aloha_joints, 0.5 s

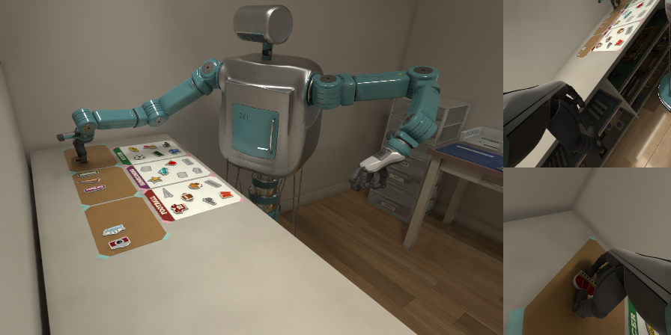R joints 43 42 -13 65 5 -104 97, 479 -596 0, 0 0 -100, -37 -93 0, 17, tips 17 24 106, 18 69 107, 6 44 67. L joints 79 125 -87 124 125 -47 -59, 273 459 132, 0 0 -100, -77 64 0, 28, tips 16 -17 107, 16 -76 107, 6 -44 75. Torso joints 261. Base. Camera 1115 546 535, -80 -44 -41, -51 86 7
[1.378, 2.185, -1.520, 2.163, 2.181, -0.828, -1.024, 0.29, 0.016, -0.017, 0.107, 0.016, -0.076, 0.107, 0.006, -0.044, 0.075, 0.753, 0.731, -0.220, 1.136, 0.090, -1.809, 1.695, 0.18, 0.017, 0.024, 0.106, 0.018, 0.069, 0.107, 0.006, 0.044, 0.067, 0.261, 0.000, 0.000, 0.000]

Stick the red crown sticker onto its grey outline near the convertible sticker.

[1.378, 2.186, -1.521, 2.163, 2.182, -0.828, -1.024, 0.29, 0.017, -0.017, 0.106, 0.016, -0.077, 0.107, 0.006, -0.044, 0.075, 0.508, 0.840, -0.161, 1.535, 0.208, -1.782, 1.528, 0.03, 0.018, 0.032, 0.104, 0.019, 0.060, 0.104, 0.006, 0.045, 0.063, 0.261, 0.000, 0.000, 0.000]
